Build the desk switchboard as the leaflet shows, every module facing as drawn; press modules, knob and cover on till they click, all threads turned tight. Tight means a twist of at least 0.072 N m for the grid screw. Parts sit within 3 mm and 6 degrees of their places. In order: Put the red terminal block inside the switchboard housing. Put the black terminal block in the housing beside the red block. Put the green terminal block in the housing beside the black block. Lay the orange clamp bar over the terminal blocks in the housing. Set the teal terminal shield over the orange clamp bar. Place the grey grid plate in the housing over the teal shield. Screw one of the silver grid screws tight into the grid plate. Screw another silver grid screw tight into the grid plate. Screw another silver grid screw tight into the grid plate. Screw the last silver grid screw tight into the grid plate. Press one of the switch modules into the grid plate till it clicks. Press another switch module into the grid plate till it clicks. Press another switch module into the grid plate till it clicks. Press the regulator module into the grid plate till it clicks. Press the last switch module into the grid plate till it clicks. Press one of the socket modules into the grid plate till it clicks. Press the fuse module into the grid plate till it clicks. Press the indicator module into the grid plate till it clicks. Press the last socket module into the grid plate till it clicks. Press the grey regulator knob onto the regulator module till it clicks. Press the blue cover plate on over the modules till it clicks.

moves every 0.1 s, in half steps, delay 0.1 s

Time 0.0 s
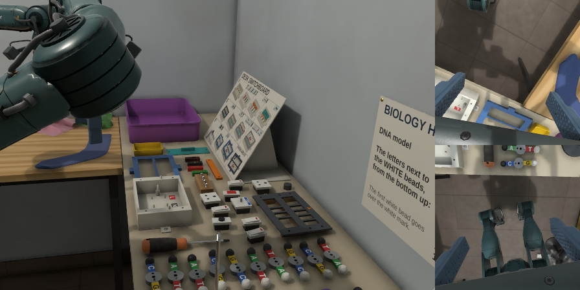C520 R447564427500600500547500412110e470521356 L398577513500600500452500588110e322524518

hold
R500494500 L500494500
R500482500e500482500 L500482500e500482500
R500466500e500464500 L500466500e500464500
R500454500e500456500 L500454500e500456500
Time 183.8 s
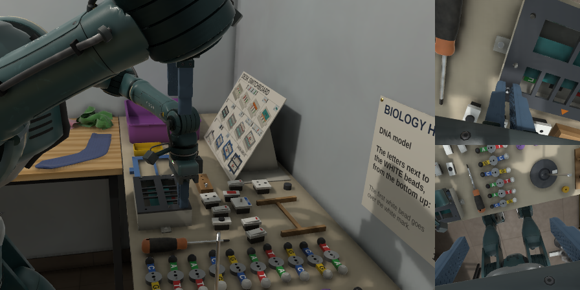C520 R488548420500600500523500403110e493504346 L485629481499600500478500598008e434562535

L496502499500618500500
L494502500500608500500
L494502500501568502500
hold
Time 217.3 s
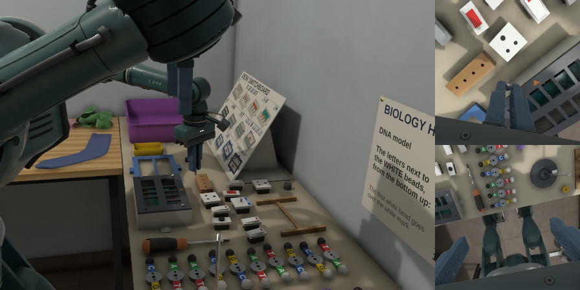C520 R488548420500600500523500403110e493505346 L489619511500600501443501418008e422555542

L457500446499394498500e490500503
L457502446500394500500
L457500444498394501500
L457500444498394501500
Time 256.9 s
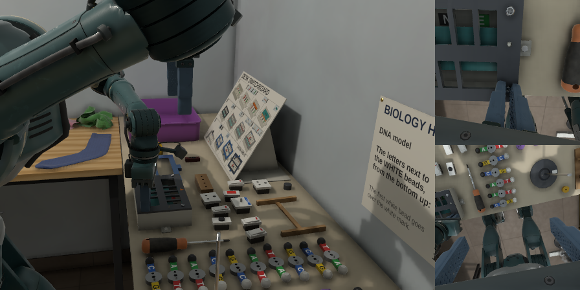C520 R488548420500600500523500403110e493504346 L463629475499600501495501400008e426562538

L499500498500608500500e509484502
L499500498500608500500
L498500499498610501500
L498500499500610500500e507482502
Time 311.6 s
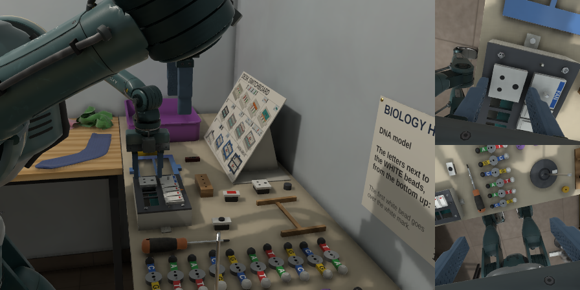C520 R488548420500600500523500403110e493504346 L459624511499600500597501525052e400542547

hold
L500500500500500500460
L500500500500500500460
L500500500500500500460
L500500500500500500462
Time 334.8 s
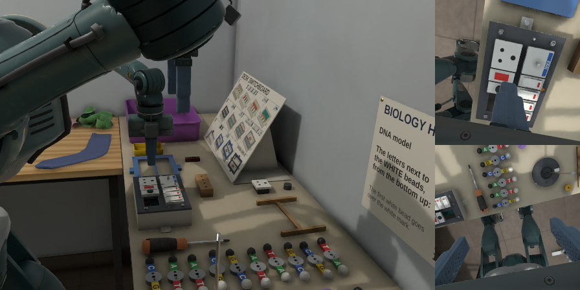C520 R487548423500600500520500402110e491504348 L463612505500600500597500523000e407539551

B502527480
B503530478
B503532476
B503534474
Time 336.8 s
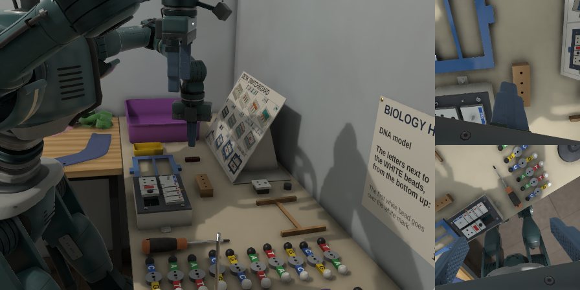C520 R485548455500600500489500401110e465504383 L487612541500600500600500492000e449539603

hold
hold
L502500499500502500540
L510500493500516500540
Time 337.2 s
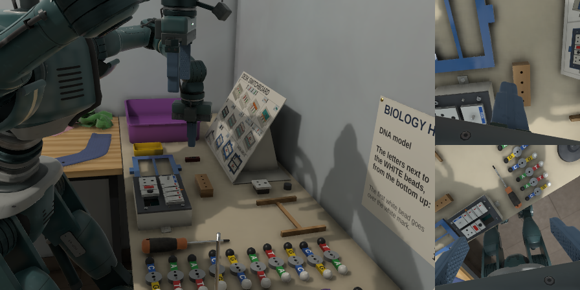C520 R485548455500600500489500401110e465504383 L487612540500600500600500492000e449539602

L522500483500534500540
L536500475500554500540
L545500468500572500537
L548500465500580500500
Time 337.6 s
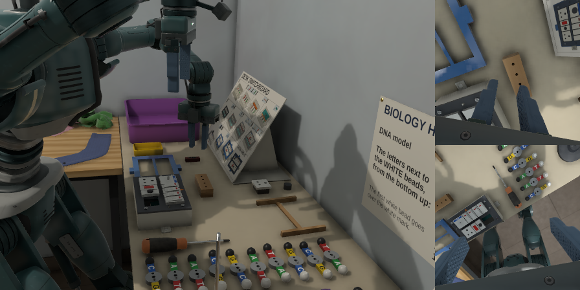C520 R485548455500600500489500401110e465504383 L493612536500600500592500460032e455538600

L549500467500582500500e548490465
L547500470500582500500e546486464
L546500472499582498500
L545500475499582498500
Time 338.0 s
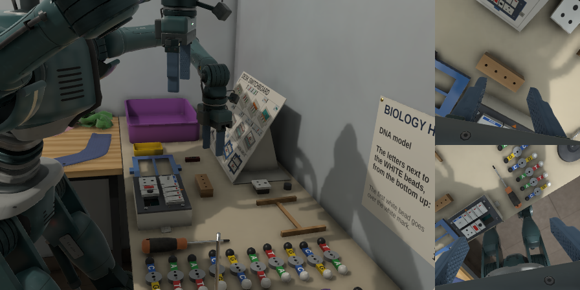C520 R485547455500600500489500401110e465505383 L504612529500600500551500414056e466537592

L541502478500582500500
L539500478500582500500
L540500480500584500500
L551500481500584500500e527496469
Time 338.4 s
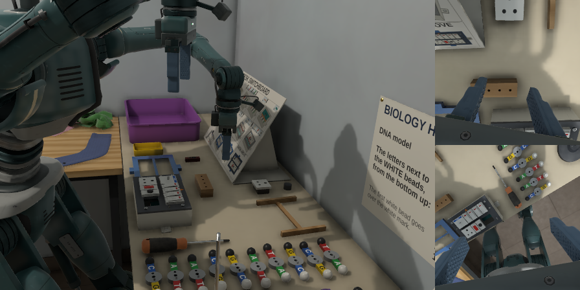C520 R485548455500600500489500401110e465504383 L513612524500600500491500400056e473537585

L563500482500582500500e531496462
L571500492500582500500e529500463
L571502507499582498500
L561504522498582499500
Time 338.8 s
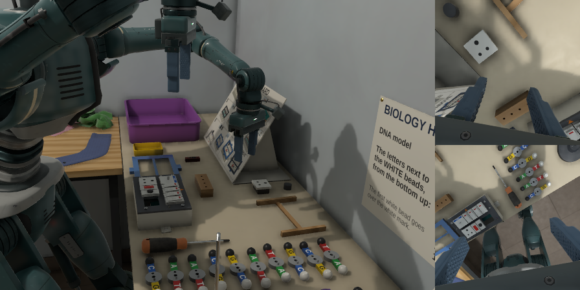C520 R485548455500600500489500401110e465504383 L527613522499600501434500425056e480537577

L546510530500580500500
L536526531500568500500
L530540525499550498500
L519550515499528498500
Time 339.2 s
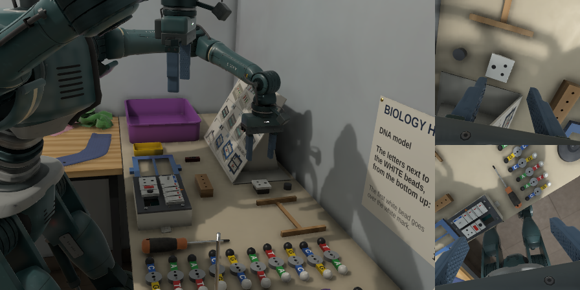C520 R485548455500600500489500401110e465504383 L537617529499600500404499470056e482540575

L510548507
L505530503
hold
hold
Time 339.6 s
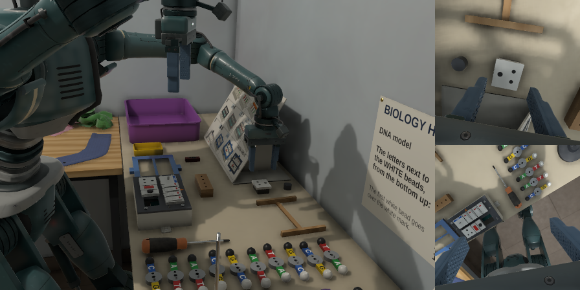C520 R485548455500600500489500401110e465504383 L539625530500600500402500478056e483544573

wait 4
L499500498
hold
hold
hold
L501528502
L503554503500498500500
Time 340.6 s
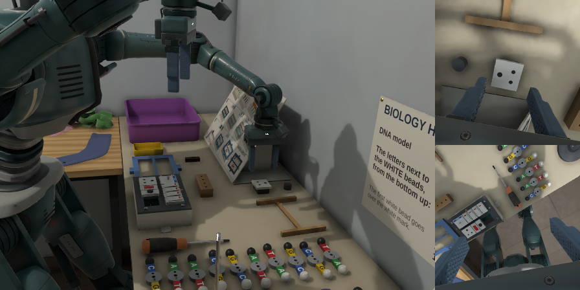C520 R485548455500600500489500401110e465504383 L539625530500600500402500478056e483544573

L501558502
L500548500
L500528500
hold
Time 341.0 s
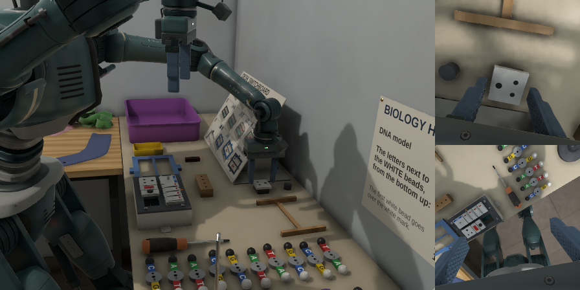C520 R485548455500600500489500401110e465504383 L539636531500600500403500477056e484550570

hold
hold
L500500500500500500478
hold
hold
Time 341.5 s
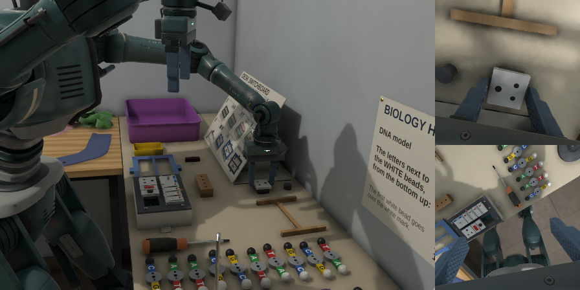C520 R485548455500600500489500401110e465504383 L539637531500600500403500477047e484551570

hold
L499484498
L498458499
L486428494e493458521
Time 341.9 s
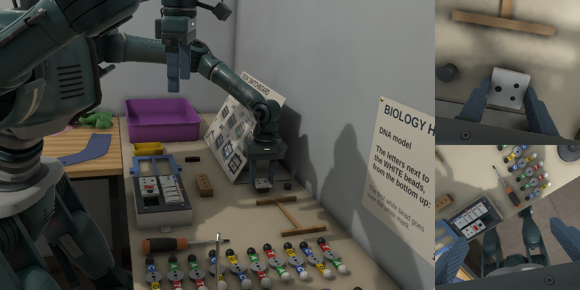C520 R485548455500600500489500401110e465504383 L539635530500600500403500477045e484550570

L468406484e487444529
L446406472
L423426458
L408452448
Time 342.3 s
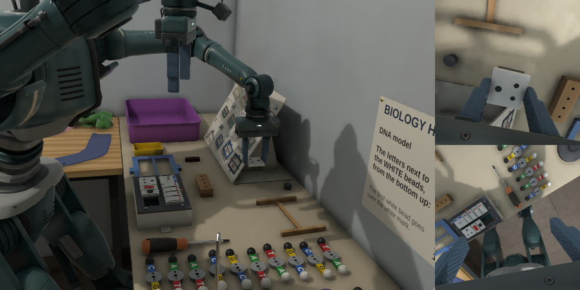C520 R485548455500600500489500401110e465505383 L530616525501600500403501477045e481540576

L398476442501498502500
L395492439
L392498437
L392500437501500502500e517494474
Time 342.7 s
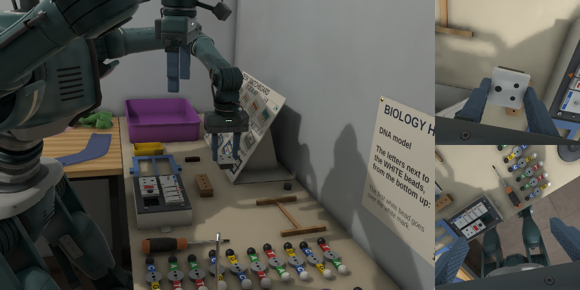C520 R485548455500600500489500401110e465505383 L508611512501600500403501476045e479536578

L393502439e523494464
L393502439501498502500e528502452
L393500439e532504439
L398502442
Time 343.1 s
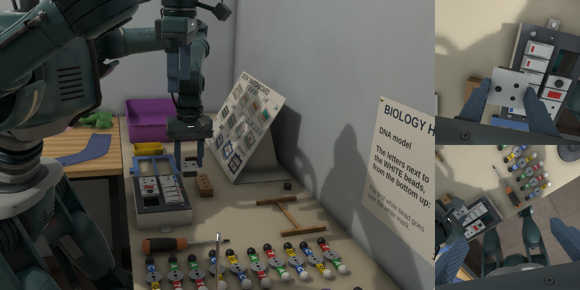C520 R485548455500600500489500401110e465505383 L485611497500600501403500475045e484536571

L403508445
L423522456
L457536473
L482536489
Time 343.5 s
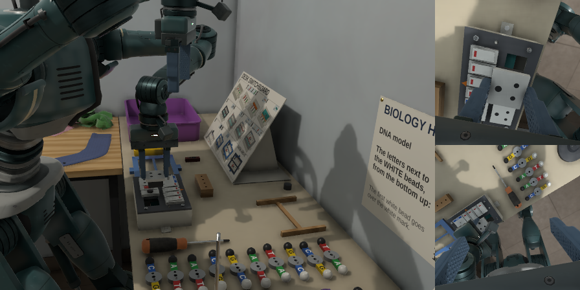C520 R485548455500600500489500401110e465504383 L466614486500600501403500476045e491539555

L495518497
hold
hold
L503510495502498499500
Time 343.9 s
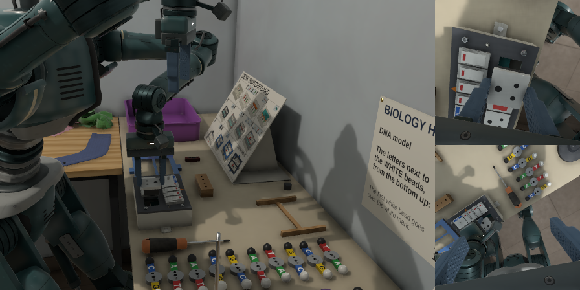C520 R485548455500600500489500401110e465504383 L465618485499600501403499475045e492542552

L504520491
L502524491
L499522498
L500514500
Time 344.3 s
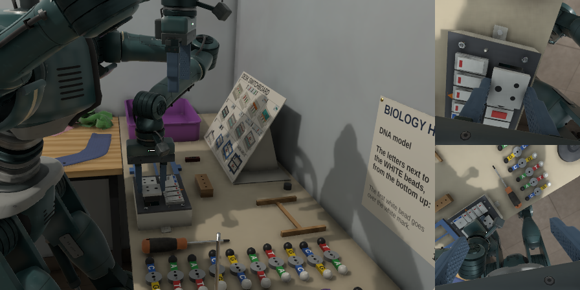C520 R485548455500600500489500401110e465504383 L465622484499600502403500474045e492545550

hold
L500500500
hold
hold
L500500500498498501500
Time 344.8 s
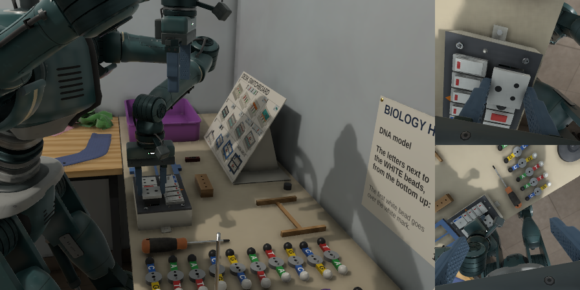C520 R485548455500600500489500401110e465504383 L465623484499600501403500475045e492546549

L500502500496498501500
L500506500
L498510501e501498496
L500514500e501502496
